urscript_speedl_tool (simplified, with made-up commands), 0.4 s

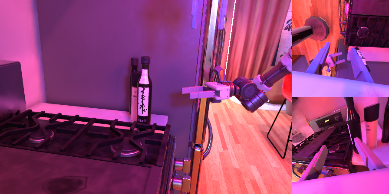R 161 230 800, -98 8 -16, -15 7 99, 75. L 152 -2 588, 0 100 0, -92 0 38, 53. Camera 405, 1 30 95, 100 -4 0

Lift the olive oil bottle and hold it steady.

right: speedl(in_tool([0.002, 0.028, 0.114, -0.67, 0.12, -0.12]), a=5)
right: rq_move(71)
left: speedl(in_tool([0.002, -0.001, -0.001, 0.00, 0.00, 0.00]), a=5)
left: rq_move(124)
